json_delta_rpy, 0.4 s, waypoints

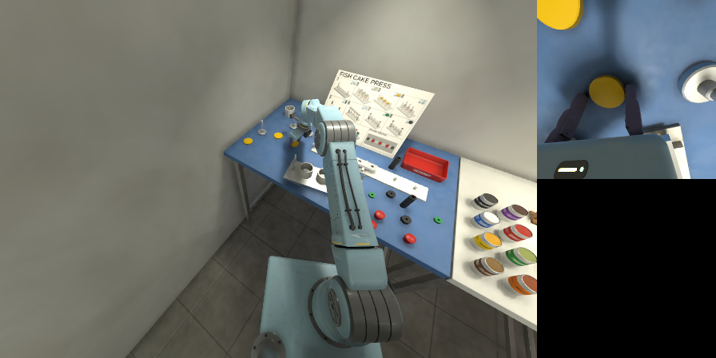R 773 136 16, 13 17 -98, 78 -62 0, 58. Camera 14 194 638, 61 8 -79, 13 -99 0

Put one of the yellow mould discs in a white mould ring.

{"arm": {"grip": 0.25}}
